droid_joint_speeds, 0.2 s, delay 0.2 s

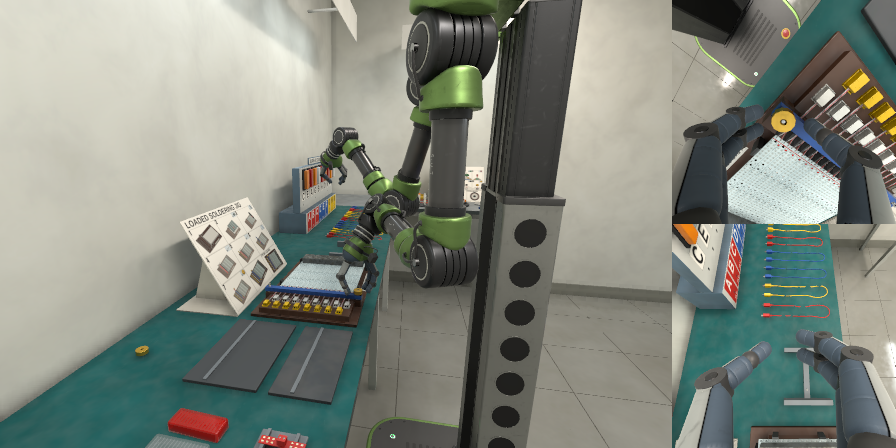R joints 35 10 127 1 -86 126, 449 -565 309, -1 -62 -78, -100 -7 7, 27, tips 0 -23 146, 12 21 146, -12 21 146. L joints -65 -10 111 -41 -106 -89, 270 -23 62, 0 1 -100, 81 59 1, 44, tips 0 31 146, 12 -30 147, -12 -30 147. Torso joints 689. Base. Camera 141 905 481, 20 -95 -24, -98 -20 0

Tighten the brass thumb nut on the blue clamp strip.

[0.00, 0.00, 0.00, 0.00, 0.00, 0.00, 0.79, 0.000, 0.000, 0.000, 0.000, 0.000, 0.000, 0.000, 0.000, 0.000, -0.01, -0.01, 0.01, 0.00, 0.00, 0.01, 0.65, 0.000, 0.000, 0.000, 0.000, 0.000, 0.000, 0.000, 0.000, 0.000, 0.000, 0.000, 0.000, 0.00]
